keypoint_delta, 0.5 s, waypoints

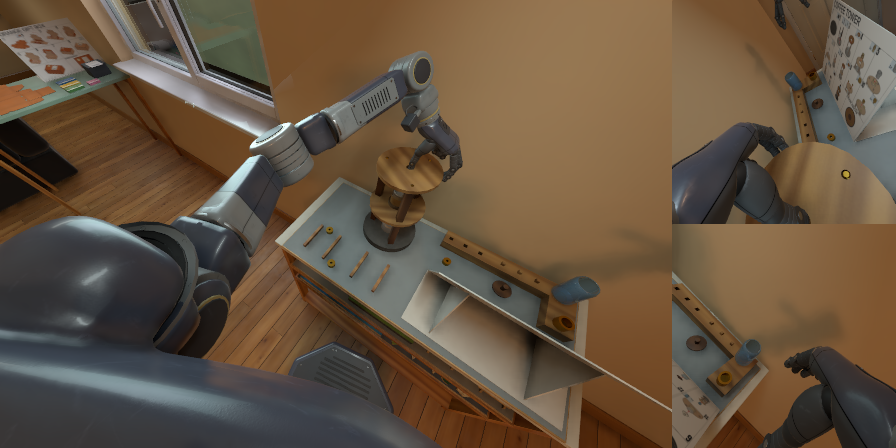R 665 423 33, 0 100 0, 39 0 92, 96, tips 15 -12 123, 21 106 124, 4 106 125, -13 107 122, -28 104 102. L 247 405 453, -1 100 2, -94 -2 34, 73, tips 15 1 125, 24 -87 125, 7 -87 125, -10 -42 56, -22 -42 51. Base. Head 23 55. Camera 724, 0 82 57, 100 0 0

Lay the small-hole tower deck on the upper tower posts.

R500500500 L499510499515501497487500506t501469499i499516499m500516498r500500500l501500500 B500500500 E497501
